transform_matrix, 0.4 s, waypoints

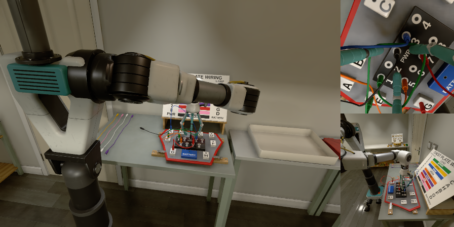R 531 -362 939, 0 0 -100, -100 0 0, 49, tips 0 -32 199, 26 14 199, -28 16 199. Base. Camera -415 -365 1549, 88 12 -46, 14 -99 2
matrix: 0.002 -1.000 -0.002 0.531 -1.000 -0.002 -0.003 -0.362 0.003 0.002 -1.000 0.939; gripper: 0.049; thumb: 0.000 -0.032 0.199; index: 0.026 0.014 0.199; middle: -0.028 0.016 0.199
base: 0.000 0.000 0.000

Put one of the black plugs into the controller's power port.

matrix: -0.105 -0.994 0.000 0.541 -0.994 0.105 -0.002 -0.337 0.002 0.000 -1.000 1.026; gripper: 0.053; index: 0.027 0.016 0.199; middle: -0.025 0.014 0.199
